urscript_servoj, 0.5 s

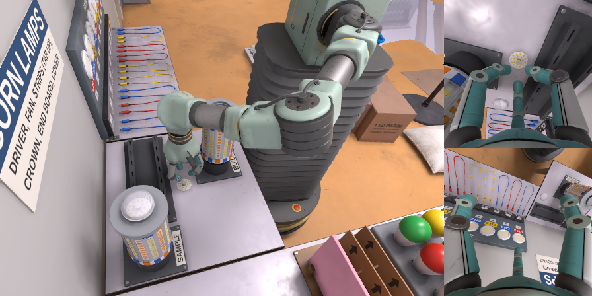R joints 128 4 -102 55 -103 133 92, 522 -22 1239, 0 0 -100, 0 100 0, 142, tips 0 -82 147, 71 41 147, -71 41 147. L joints 90 58 -110 98 -117 84 72, 480 365 826, -1 0 -100, 56 83 0, 27, tips 0 22 147, 19 -11 147, -19 -11 147. Torso joints 341. Base. Camera 450 822 1449, -11 -66 -75, -99 9 7
servoj([2.2369, 0.0744, -1.7741, 0.9517, -1.8002, 2.3247, 1.6079]) # right
rq_move(0) # right
set_thumb([0.000, -0.082, 0.147]) # right
set_index([0.071, 0.041, 0.147]) # right
set_middle([-0.071, 0.041, 0.147]) # right
servoj([1.5790, 1.0121, -1.9136, 1.7120, -2.0394, 1.4705, 1.2566]) # left
rq_move(206) # left
set_thumb([0.000, 0.022, 0.147]) # left
set_index([0.019, -0.011, 0.147]) # left
set_middle([-0.019, -0.011, 0.147]) # left
set_torso([0.341])
set_base([0.000, 0.000, 0.0000])

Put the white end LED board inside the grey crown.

servoj([1.5331, 1.0065, -1.9083, 1.6984, -2.0505, 1.4236, 1.2736]) # left
rq_move(205) # left
set_base([0.000, 0.000, 0.0001])
